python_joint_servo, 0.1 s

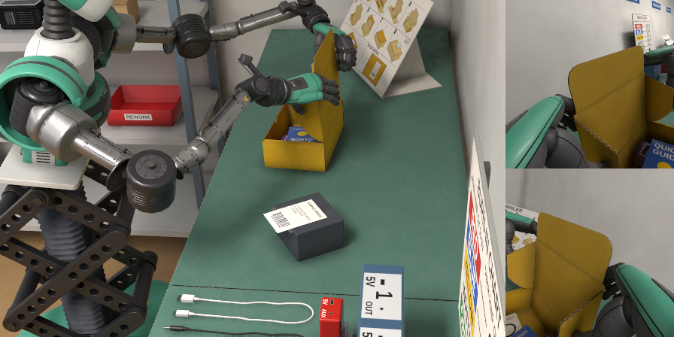R joints 75 34 -66 99 37 -41 61, 630 34 184, 27 52 -81, 88 21 43, 60, tips 15 9 124, 21 84 125, 4 84 125, -12 85 121, -28 86 109. L joints 74 28 -23 41 98 -81 -46, 680 220 183, -5 -60 -80, -66 62 -43, 60, tips 15 -9 124, 21 -84 125, 4 -84 125, -12 -84 121, -28 -86 109. Torso joints 203. Base. Camera 580 -1538 982, -6 85 -53, 100 2 -8
right.servo_j([1.305, 0.594, -1.158, 1.729, 0.649, -0.718, 1.069])
right.gripper.move(0.060)
right.move_thumb(0.015, 0.009, 0.124)
right.move_index(0.021, 0.084, 0.125)
right.move_middle(0.004, 0.084, 0.125)
right.move_ring(-0.012, 0.085, 0.121)
right.move_little(-0.028, 0.086, 0.109)
left.servo_j([1.300, 0.491, -0.402, 0.707, 1.717, -1.409, -0.805])
left.gripper.move(0.060)
left.move_thumb(0.015, -0.009, 0.124)
left.move_index(0.021, -0.084, 0.125)
left.move_middle(0.004, -0.084, 0.125)
left.move_ring(-0.012, -0.084, 0.121)
left.move_little(-0.028, -0.086, 0.109)
torso.move(0.203)
base.move(0.000, 0.000, 0.000)

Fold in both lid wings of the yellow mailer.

right.servo_j([1.296, 0.597, -1.156, 1.739, 0.639, -0.721, 1.078])
right.gripper.move(0.056)
right.move_thumb(0.015, 0.010, 0.124)
right.move_index(0.020, 0.084, 0.125)
right.move_ring(-0.012, 0.084, 0.121)
right.move_little(-0.027, 0.086, 0.109)
left.servo_j([1.277, 0.504, -0.400, 0.746, 1.716, -1.404, -0.789])
left.gripper.move(0.057)
left.move_thumb(0.018, -0.013, 0.124)
left.move_ring(-0.012, -0.085, 0.121)
left.move_little(-0.028, -0.086, 0.110)
